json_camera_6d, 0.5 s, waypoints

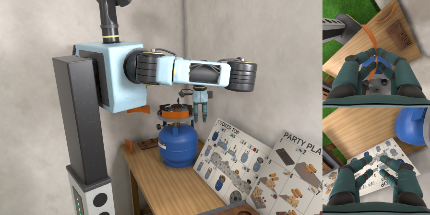R 172 46 1206, 6 93 36, 9 -37 93, 15, tips 19 -16 131, 19 15 131, -19 15 131, -19 -15 131. L -121 -17 1514, 6 95 31, 31 -31 90, 0, tips 19 7 130, 19 -6 131, -19 -5 131, -19 7 130. Base. Camera 1466, -5 -95 -31
{"right": {"position": [0.172, 0.046, 1.206], "rotation": [-0.994, 0.018, 0.108, 0.094, -0.365, 0.926], "gripper": 0.015, "thumb": [0.019, -0.016, 0.131], "index": [0.019, 0.015, 0.131], "middle": [-0.019, 0.015, 0.131], "ring": [-0.019, -0.015, 0.131]}, "left": {"position": [-0.121, -0.017, 1.514], "rotation": [-0.948, -0.046, 0.314, 0.312, -0.312, 0.897], "gripper": 0.000, "thumb": [0.019, 0.007, 0.130], "index": [0.019, -0.006, 0.131], "middle": [-0.019, -0.005, 0.131], "ring": [-0.019, 0.007, 0.130]}, "base": [0.000, 0.000, 0.000]}

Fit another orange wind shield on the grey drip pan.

{"right": {"position": [0.172, 0.046, 1.205], "rotation": [-0.993, 0.015, 0.114, 0.101, -0.361, 0.927], "gripper": 0.016, "thumb": [0.019, -0.016, 0.131], "index": [0.019, 0.016, 0.131], "middle": [-0.019, 0.015, 0.131], "ring": [-0.019, -0.015, 0.131]}, "left": {"position": [-0.025, -0.092, 1.495], "rotation": [-0.828, 0.214, -0.519, -0.558, -0.227, 0.798], "gripper": 0.000, "thumb": [0.019, -0.008, 0.123], "index": [0.019, 0.017, 0.117], "middle": [-0.019, 0.017, 0.117], "ring": [-0.019, -0.015, 0.118]}, "base": [0.001, 0.000, 0.000]}
